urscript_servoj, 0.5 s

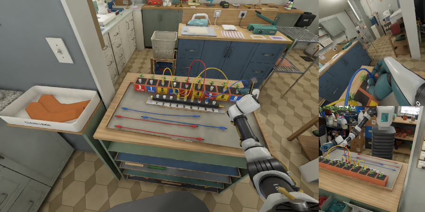R joints 22 36 63 -23 -35 139, 590 -632 141, 91 -9 -40, -12 -99 -4, 1, tips 19 35 105, 19 57 107, 7 45 63, -10 43 56, -22 41 51. Torso joints 381. Base. Head -12 45. Camera 80 -23 644, 68 -14 -72, -21 -98 0
servoj([0.3823, 0.6281, 1.1048, -0.3959, -0.6113, 2.4188])
rq_move(253)
set_thumb([0.019, 0.035, 0.105])
set_index([0.019, 0.057, 0.107])
set_middle([0.007, 0.045, 0.063])
set_ring([-0.010, 0.043, 0.056])
set_little([-0.022, 0.041, 0.051])
set_torso([0.381])
set_base([0.000, 0.000, 0.0000])
set_head([-0.2072, 0.7852])

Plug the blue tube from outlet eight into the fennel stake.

servoj([0.6100, 0.5629, 0.7631, -0.5504, -0.4513, 2.4443])
rq_move(255)
set_thumb([0.019, 0.049, 0.098])
set_index([0.022, 0.042, 0.097])
set_middle([0.007, 0.046, 0.062])
set_ring([-0.010, 0.044, 0.055])
set_little([-0.022, 0.042, 0.050])
set_base([0.000, 0.000, -0.0001])
